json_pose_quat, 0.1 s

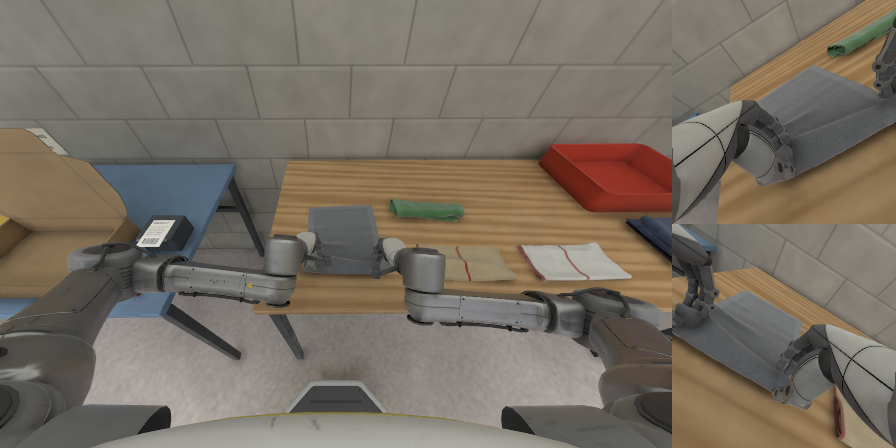R 481 -127 60, 7 14 -99, 100 2 7, 27, tips 15 29 135, 25 72 136, 6 72 135, -11 73 132. L 503 60 54, 1 -14 -99, -100 4 -1, 26, tips 15 -30 134, 25 -73 135, 7 -71 135, -11 -72 131. Base. Head 0 49. Camera 134 -1 644, 66 0 -75, 0 -100 0
{"right": {"position": [0.481, -0.127, 0.060], "rotation": [0.026, -0.696, -0.714, -0.073], "gripper": 0.027, "thumb": [0.015, 0.029, 0.135], "index": [0.025, 0.072, 0.136], "middle": [0.006, 0.072, 0.135], "ring": [-0.011, 0.073, 0.132]}, "left": {"position": [0.503, 0.060, 0.054], "rotation": [0.046, 0.692, -0.719, 0.052], "gripper": 0.026, "thumb": [0.015, -0.030, 0.134], "index": [0.025, -0.073, 0.135], "middle": [0.007, -0.071, 0.135], "ring": [-0.011, -0.072, 0.131]}, "base": [0.000, 0.000, 0.000], "head": [0.001, 0.848]}

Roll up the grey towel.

{"right": {"thumb": [0.015, 0.029, 0.134]}, "left": {"position": [0.514, 0.060, 0.056], "rotation": [0.033, 0.692, -0.718, 0.065], "thumb": [0.015, -0.029, 0.134], "index": [0.025, -0.071, 0.135], "middle": [0.007, -0.072, 0.136]}}
